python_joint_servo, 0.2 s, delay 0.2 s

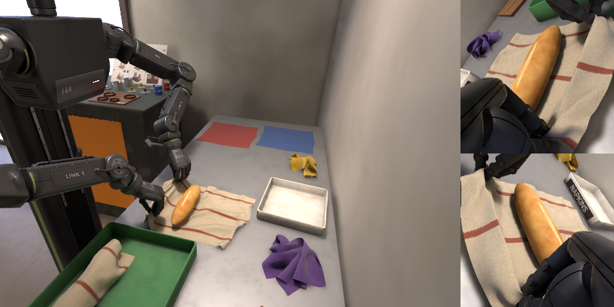R joints 42 50 -90 117 16 -46 53, 379 -100 842, -2 0 -100, 80 60 -2, 0, tips 13 26 103, 18 36 103, 5 36 104, -10 38 102, -23 40 92. L joints 55 43 -105 115 13 -48 66, 379 69 843, -3 0 -100, -80 60 3, 0, tips 13 -29 105, 18 -40 105, 4 -39 106, -11 -39 102, -23 -39 92. Torso joints 830. Base. Camera 755 -643 1383, -22 85 -48, 97 26 3
right.servo_j([0.737, 0.868, -1.576, 2.036, 0.275, -0.807, 0.918])
right.gripper.move(0.000)
right.move_thumb(0.013, 0.026, 0.103)
right.move_index(0.018, 0.036, 0.103)
right.move_middle(0.005, 0.036, 0.104)
right.move_ring(-0.010, 0.038, 0.102)
right.move_little(-0.023, 0.040, 0.092)
left.servo_j([0.957, 0.750, -1.833, 2.015, 0.231, -0.844, 1.153])
left.gripper.move(0.000)
left.move_thumb(0.013, -0.029, 0.105)
left.move_index(0.018, -0.040, 0.105)
left.move_middle(0.004, -0.039, 0.106)
left.move_ring(-0.011, -0.039, 0.102)
left.move_little(-0.023, -0.039, 0.092)
torso.move(0.830)
base.move(0.000, 0.000, 0.000)

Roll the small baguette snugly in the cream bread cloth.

right.servo_j([0.834, 0.868, -1.600, 2.036, 0.428, -0.828, 0.886])
right.move_thumb(0.015, 0.044, 0.096)
right.move_index(0.015, 0.026, 0.098)
right.move_middle(0.004, 0.032, 0.101)
right.move_little(-0.023, 0.041, 0.092)
left.servo_j([1.031, 0.752, -1.830, 2.017, 0.385, -0.843, 1.110])
left.move_thumb(0.015, -0.055, 0.093)
left.move_index(0.016, -0.027, 0.099)
left.move_middle(0.004, -0.032, 0.102)
left.move_little(-0.023, -0.040, 0.092)
